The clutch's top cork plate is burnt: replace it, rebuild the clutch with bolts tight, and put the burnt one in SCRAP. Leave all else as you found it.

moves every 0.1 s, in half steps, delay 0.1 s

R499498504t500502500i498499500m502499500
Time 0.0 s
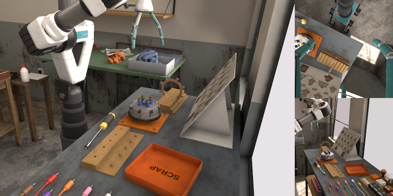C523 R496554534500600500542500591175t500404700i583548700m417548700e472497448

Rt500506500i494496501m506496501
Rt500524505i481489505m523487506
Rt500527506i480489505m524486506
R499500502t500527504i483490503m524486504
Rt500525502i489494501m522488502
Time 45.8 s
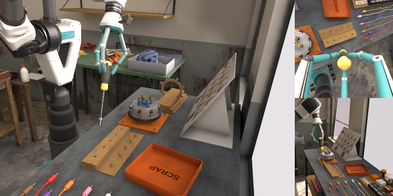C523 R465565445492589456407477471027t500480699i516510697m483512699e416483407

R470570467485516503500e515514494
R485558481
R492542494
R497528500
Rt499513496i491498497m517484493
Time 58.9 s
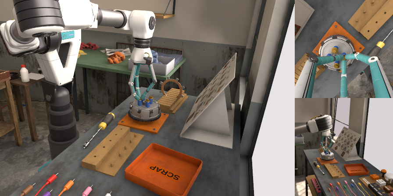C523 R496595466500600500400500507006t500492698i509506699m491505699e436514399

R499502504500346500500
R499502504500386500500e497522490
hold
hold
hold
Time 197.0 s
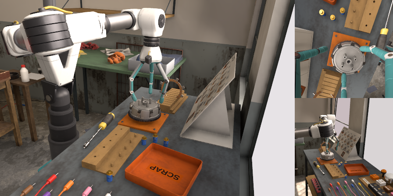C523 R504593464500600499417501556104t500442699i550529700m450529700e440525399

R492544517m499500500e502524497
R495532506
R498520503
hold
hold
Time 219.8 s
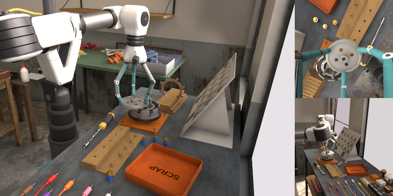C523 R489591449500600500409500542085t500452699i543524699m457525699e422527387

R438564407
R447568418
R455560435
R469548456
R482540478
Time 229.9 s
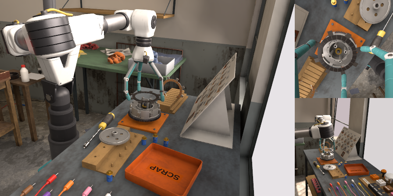C523 R497594470498600501407498536126t500407698i550530700m451529700e441526399

R520488386500508500500
R522492368500508500500
R522496360500508500500e436512458
R523504359498508499500
R522514360497508500500
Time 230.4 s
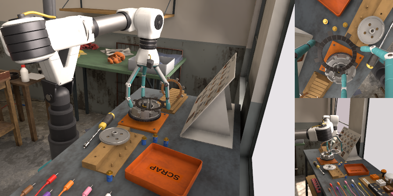C523 R501592446498600502409498540126t500407698i550530700m451529700e430528391

R522526363497508500500
R522536363497508500500
R524542364498508499500
R522544363498508499500
R521546365498508499500e481524488
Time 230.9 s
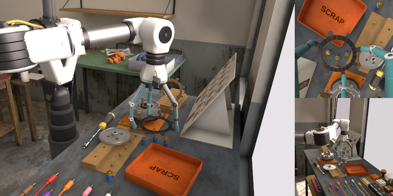C523 R506599418498600501411498545126t500407698i550530700m451529700e422533386

R520544369498508499500
R518538388498508499500
R516530411
R509524446498504499500
R504520475
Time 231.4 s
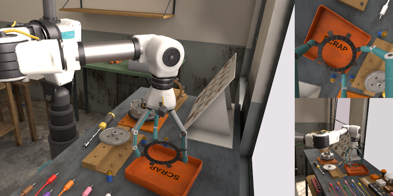C523 R511607394498600502413498550126t500407698i550530700m451529700e420537384

R501514493
hold
hold
R499498504
hold
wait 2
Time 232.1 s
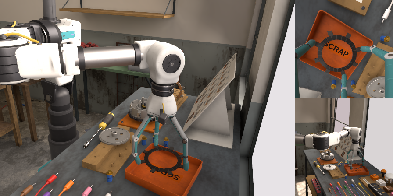C523 R511610392499600501414498550126t500407698i550530700m451529700e420539384

hold
R499496504
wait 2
R499520502
R497544500
R497558500
R498550499
R499532502
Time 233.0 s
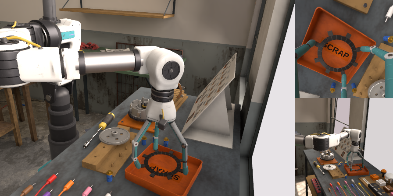C523 R511615392498600501414498550126t500407698i550530700m451529700e420541384

Re502502501
hold
hold
hold
hold
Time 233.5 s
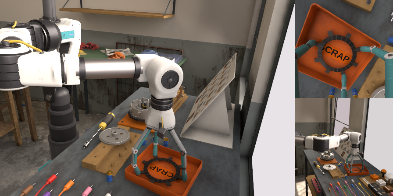C523 R511620392498600501414498550126t500407698i550530700m451529700e420542384

Rt500500501i510506499m490506499
Rt500502502
Rt500503502i511506499m489506499
Rt500497500i504502500m495502500
Rt500493498i499499501m501499501
Rt500490497i497498501
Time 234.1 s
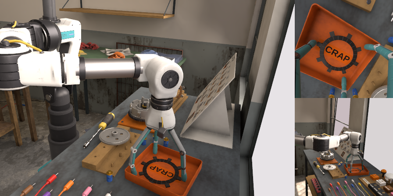C523 R511620392499600501414498550143t500407700i561536699m439535699e420542384

Rt500492497m503499500
Rt500497499i499499500
Rt500501501
Rt500503502m499500500
hold
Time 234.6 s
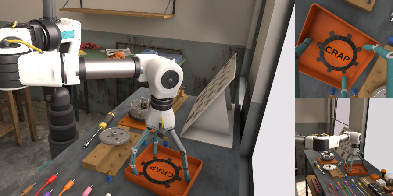C523 R511620392499600501414498550144t500398697i558534700m443534700e420542384

hold
R499492502t500501500
R499484502
R499468502
R498454503
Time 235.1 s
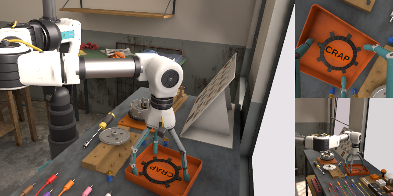C523 R511619391499600501414498550143t500401699i558534700m442534700e420542384

R499446504
R498448503
R500464503
R499478502
hold
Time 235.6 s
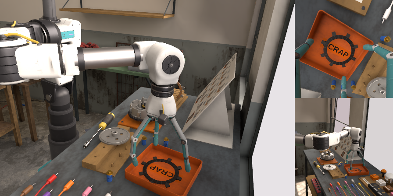C523 R511610391499600501414498550143t500401699i558534700m442534700e420539384

hold
hold
hold
Rt500500499i490494501m510494501
Rt500512504
Rt500512504i490494501m510494501
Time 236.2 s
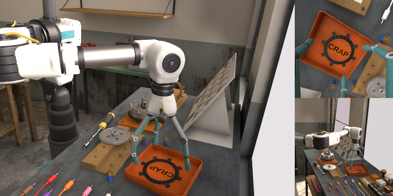C523 R511610391499600501414498550134t500402698i552531700m447531700e420539384

Rt500512504i490494500m510494500
Rt500512503i490494500m510494500
Rt500512503i490494500m510494500
Rt500512502i490494499m510494499
Rt500512502i490494499m509494499
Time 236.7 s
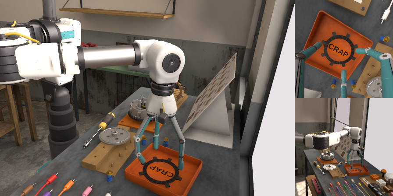C523 R511610391499600501414498550095t500424705i537522701m463521701e420539384

Rt500513502i491494499m508495500
Rt500513501i494496499m507496500
Rt500513501m507496500
Rt500513500m508496499
Rt500512500i499500500
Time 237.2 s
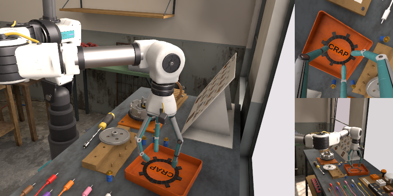C523 R511610391499600501414498550062t500446707i526515699m476514700e420539384

Rt500510500
R502496517503498500500t500507499
R508490539506496495500
R514484574515492491500t500503499
R522476608521490486500t500504499e500500500
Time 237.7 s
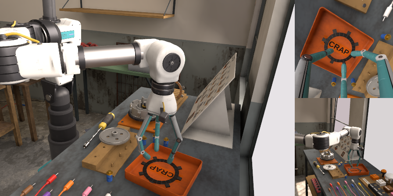C523 R512609395500600503413498549049t500459706i525515699m480512699e420539384

R527472635528486484500t500504499e506502502
R532468648532486482500t500504499e512504504
R533468654533484483500t500504499e515510507
R533470654533484483500t500504499e521514509
R533470654535484484500t500503499e524518511
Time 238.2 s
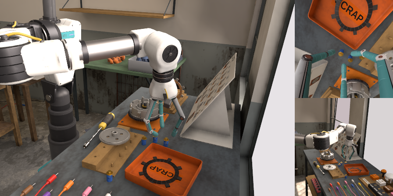C523 R518604422509597522409499541045t500466705i525515699m480512699e421539385

R533470654535484484500t500503499e532520514
R534470653535486484500t500503499e535524517
R534470655535484484500t500503499e540526521
R534472655535484487500t500503499e546530525
R535472654537484488500e548532530
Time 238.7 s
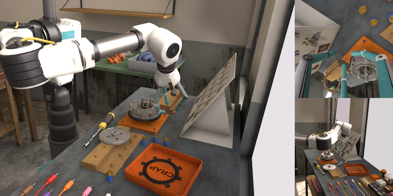C523 R525598455515588546405501530041t500471703i525515699m480512699e428542388

R535472654537486488500t500502499e554536534
R535472654537486488500t500502499e552542538
R535472654537486488500t500502499e555544543
R537474655537484491500t500502499e561546552
R534476643535486491500t500502499e558542552
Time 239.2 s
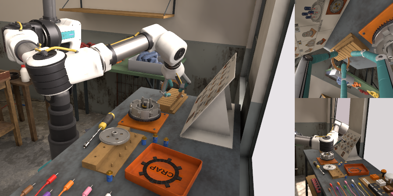C523 R532591487515572568402502520039t500474701i525515699m480512699e439549396

R528480620528488494500t500502499
R519486583519492495500t500502498
R509490547t500502499
hold
R499496507
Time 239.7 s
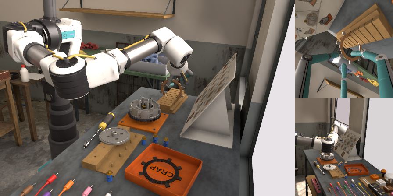C523 R537588507512560579401502514037t500478699i525515699m480512699e448555405

hold
hold
R504510518500496500500
R506520532500494500500
R507526541500494500500
R506524538500496500500
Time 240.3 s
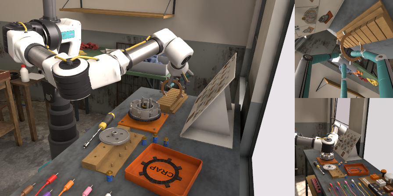C523 R538589510511559580401502512036t500478699i525515699m480512699e450556406

R503516525
hold
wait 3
R499498502
R497498500
hold
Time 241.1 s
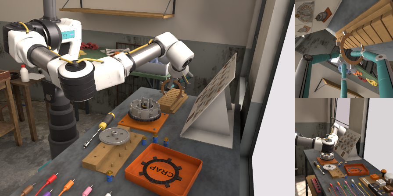C523 R538592513510559580401502510036t500478699i525515699m480512699e452559409

hold
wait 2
Rt500502501m502499501
hold
Rt500502501m502499501
Rt500503500m502498500
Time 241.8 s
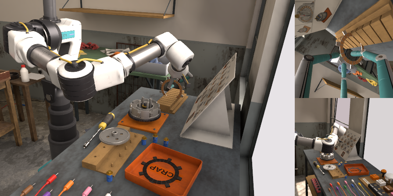C523 R538592513510559580401502511034t500480700i525515699m482511700e452559409

Rt500504500m503498500
Rt500504500m503498500
Rt500504499m503498500
Rt500504499m503498500
Rt500504500m504498500
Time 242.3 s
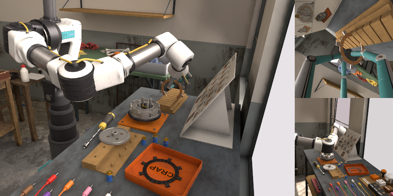C523 R538592513510559580401502511027t500485700i525515699m486508700e452559409

Rt500503500m504498500
Rt500504500m504498500
Rt500505499m505497498
Rt500505499m505496498
Rt500506498m505495498
Rt500506498m504494498
